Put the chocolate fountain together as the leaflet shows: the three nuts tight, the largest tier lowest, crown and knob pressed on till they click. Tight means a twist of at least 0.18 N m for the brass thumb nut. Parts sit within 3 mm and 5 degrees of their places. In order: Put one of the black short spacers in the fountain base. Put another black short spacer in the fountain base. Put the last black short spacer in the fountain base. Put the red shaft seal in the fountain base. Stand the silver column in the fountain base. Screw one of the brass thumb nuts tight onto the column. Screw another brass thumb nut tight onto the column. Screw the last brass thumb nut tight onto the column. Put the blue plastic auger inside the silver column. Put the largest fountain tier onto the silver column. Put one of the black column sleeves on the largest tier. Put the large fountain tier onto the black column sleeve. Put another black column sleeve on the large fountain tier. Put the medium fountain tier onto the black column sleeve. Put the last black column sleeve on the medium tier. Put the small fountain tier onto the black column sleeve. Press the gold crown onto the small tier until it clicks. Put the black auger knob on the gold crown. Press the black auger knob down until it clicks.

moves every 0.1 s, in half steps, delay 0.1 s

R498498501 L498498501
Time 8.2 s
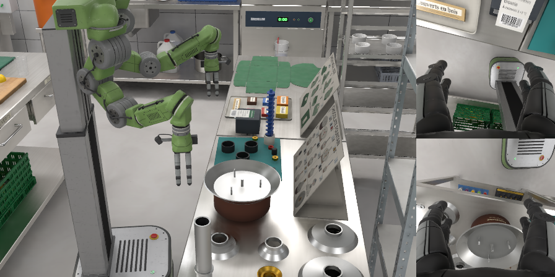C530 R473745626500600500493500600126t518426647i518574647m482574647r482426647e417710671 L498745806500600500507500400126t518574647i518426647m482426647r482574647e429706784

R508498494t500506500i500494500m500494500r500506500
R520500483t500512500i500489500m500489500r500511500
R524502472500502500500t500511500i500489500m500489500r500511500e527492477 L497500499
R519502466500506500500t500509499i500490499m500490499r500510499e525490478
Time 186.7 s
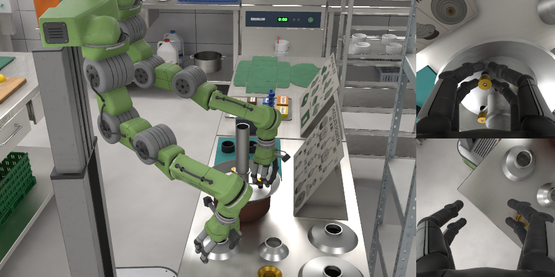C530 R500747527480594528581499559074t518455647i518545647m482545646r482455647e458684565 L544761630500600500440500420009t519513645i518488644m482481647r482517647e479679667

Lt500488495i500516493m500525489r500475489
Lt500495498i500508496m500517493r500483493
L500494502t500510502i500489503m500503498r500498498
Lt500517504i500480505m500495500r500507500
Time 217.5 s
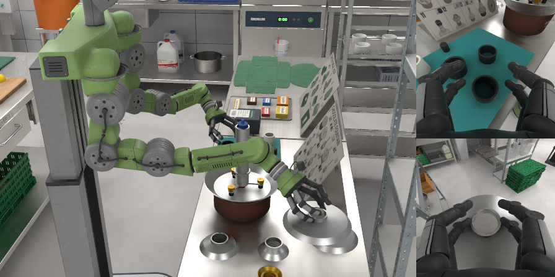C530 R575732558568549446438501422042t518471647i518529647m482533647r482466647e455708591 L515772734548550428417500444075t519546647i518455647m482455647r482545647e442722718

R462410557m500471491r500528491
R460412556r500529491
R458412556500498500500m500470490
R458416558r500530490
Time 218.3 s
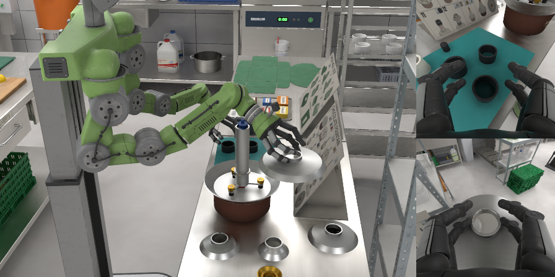C530 R557697585570549448441500419042t518471647i518529647m482533647r482467647e449704598 L515772735548550428417500444075t519546647i518455647m482455647r482545647e441723718

R451424565502498500500m500466488r500533488
R449430569500498500500r500534488
R448436573500498500500m500465488
R446444575500498500500m500465487r500535488
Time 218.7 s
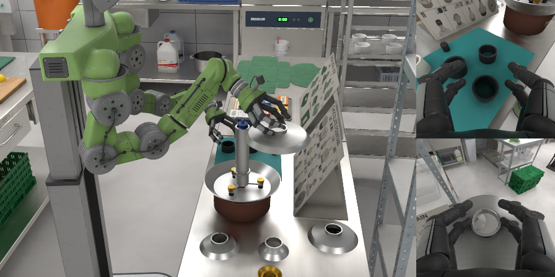C530 R547682601571549450443500418042t518471647i518529647m482533647r482467647e450701604 L515772735548550428417500444075t519546647i518455647m482455647r482545647e441723718

R442456579500498500500m500464487r500535487
R440472582502498500500m500463486r500536487
R437488586502496500500
R440504582500496498500m500462486r500537486
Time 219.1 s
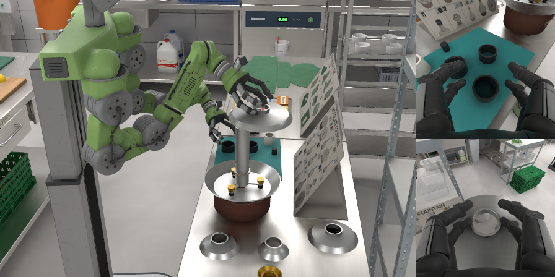C530 R535676619573549452445500417042t518471647i518529647m482533647r482467647e448699612 L515772735548550428417500444075t519546647i518455647m482455647r482545647e441723718

R444520575m500462485r500538486
R454534560500498500500m500461485r500538485 L498498498
R468544541500498500500r500539485
R482554520m500460485
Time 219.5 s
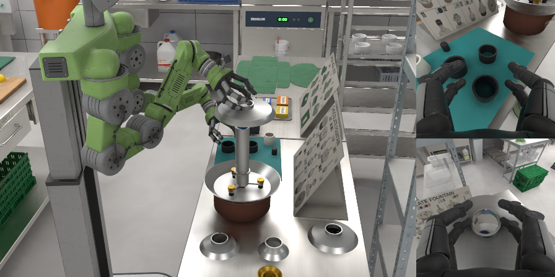C530 R526683633574549454447500415042t518471647i518529647m482533647r482467647e442702615 L515772735548550428417500444075t519546647i518455647m482455647r482545647e442723718

R493560505500500500500r500540485
R498554498m500460484
R496540498
R496522498
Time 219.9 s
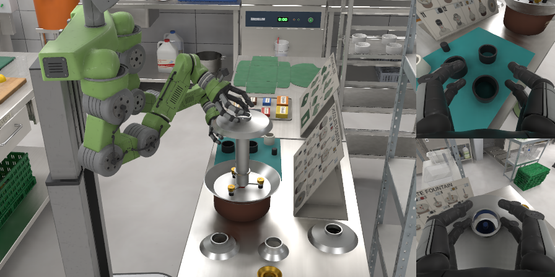C530 R525695634574548453447500415042t518471647i518529647m482533647r482467647e440708612 L515772735548550428417500444075t519546647i518455647m482455647r482545647e442723718

R496508500
hold
hold
hold
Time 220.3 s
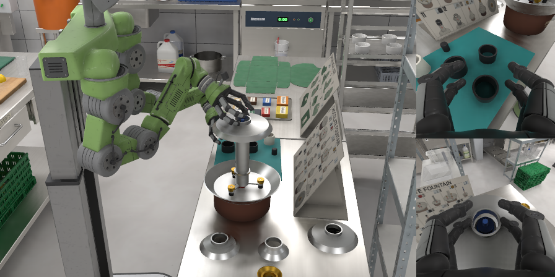C530 R525696634574548453447500415042t518471647i518529647m482533647r482467647e439708612 L515772735548550428417500444075t519546647i518455647m482455647r482545647e442723718

hold
hold
L499498494
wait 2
L498496498
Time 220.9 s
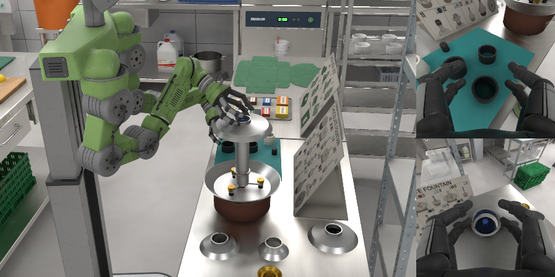C530 R525696634574549453447500415042t518471647i518529647m482533647r482467647e440708612 L515772734548550428417500444075t519546647i518455647m482455647r482545647e441723718

R498500498
R498504500498500498500
R498506500e502514504 Le502498502
R498506500498500498500e503518506 L498498498e502496502
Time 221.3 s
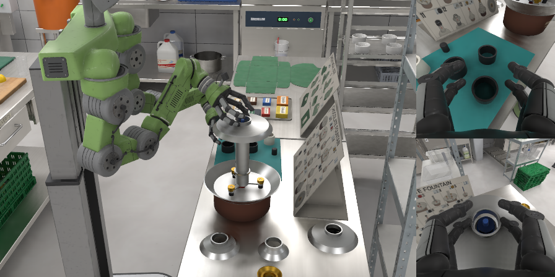C530 R525697634574547453447500415042t518471647i518529647m482533647r482467647e440710612 L515772734548550428417500444075t519546647i518455647m482455647r482545647e441723718

R498506500e504508504 Le502502500
R496506498
R496506498
R496506498
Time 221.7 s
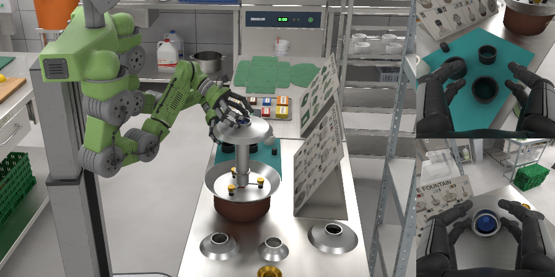C530 R525699634575547453447500415042t518471647i518529647m482533647r482467647e439712612 L515772734548550428417500444075t519546647i518455647m482455647r482545647e441723718

R496508498
R498508498
R498506498
R496506498
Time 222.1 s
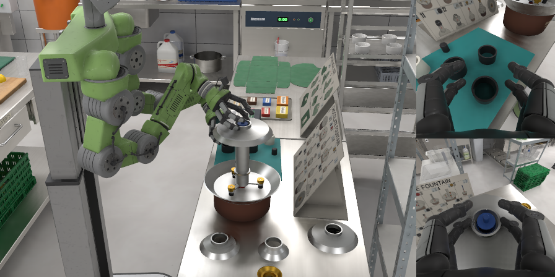C530 R525701634575547453447500415042t518471647i518529647m482533647r482467647e439713611 L515772734548550428417500444075t519546647i518455647m482455647r482545647e441723718

R496506498
R496506498
R498504498
hold
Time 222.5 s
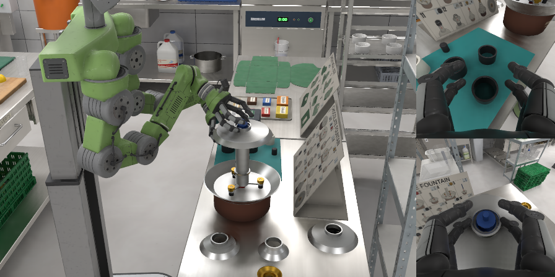C530 R525703634575547453447500415042t518471647i518529647m482533647r482467647e439713611 L515772734548550428417500444075t519546647i518455647m482455647r482545647e441723718

hold
R496502498e497492494 L498500498e504488504
R496518498e496490496 L498514498e503494506
R496536498 L498526498
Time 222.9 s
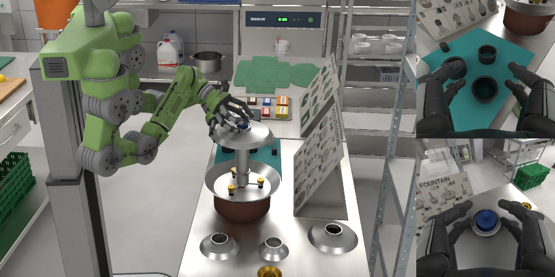C530 R525705635575547453447500416042t518471647i518529647m482533647r482467647e438712610 L516773734548550428417500444075t519546647i518455647m482455647r482545647e442722718

R496554498 L496532498
R498564498 L498526500
R498570498 L498518500
R496570498
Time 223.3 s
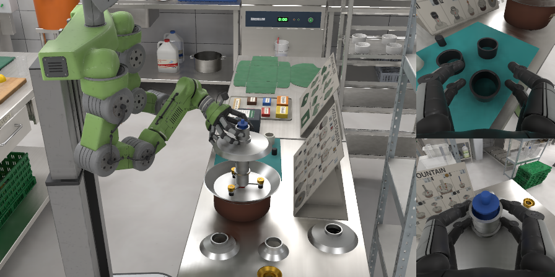C530 R525719634575547453447500415042t518471647i518529647m482533647r482467647e435718607 L515779734548550428417500444075t519546647i518455647m482455647r482545647e442724719

R496572498
R496570498
R498570498
R498568498
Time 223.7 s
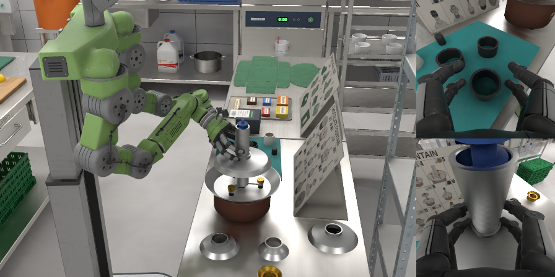C530 R525735634575547453447500415042t518471647i518529647m482533647r482467647e433724604 L515779734548550428417500444075t519546647i518455647m482455647r482545647e442724719

R498556498 L498498498
R496540498
R496518498
R496504498
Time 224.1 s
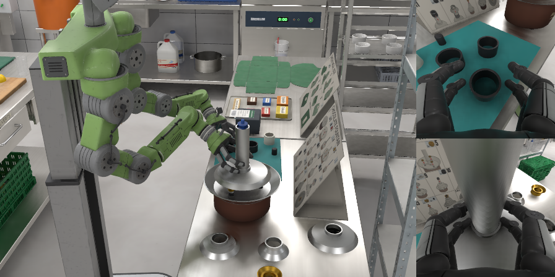C530 R525744634575547453447500415042t518471647i518529647m482533647r482467647e433726603 L515779734548550428417500444075t519546647i518455647m482455647r482545647e442724719

hold
hold
Rt500483500i500516500m500510500r500490500
Rm500519500r500481500
Ri500514500m500519500r500481500
